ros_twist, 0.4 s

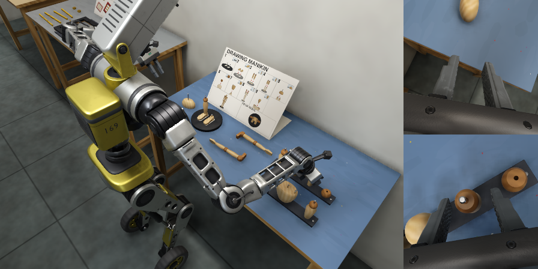R 486 -528 67, 52 -15 -84, -27 -96 0, 52. L 383 352 155, 16 -56 -82, -97 -26 -1, 31. Base. Camera -257 -738 979, 45 53 -72, 75 -66 -1

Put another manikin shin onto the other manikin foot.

right_twist: {linear: {x: 0.007, y: -0.002, z: -0.010}, angular: {x: 0.00, y: 0.00, z: 0.00}}
right_gripper: {position: 0.052}
left_twist: {linear: {x: 0.000, y: 0.000, z: 0.000}, angular: {x: 0.00, y: 0.00, z: 0.00}}
left_gripper: {position: 0.031}
cmd_vel: {linear: {x: 0.000, y: 0.000}, angular: {z: 0.000}}
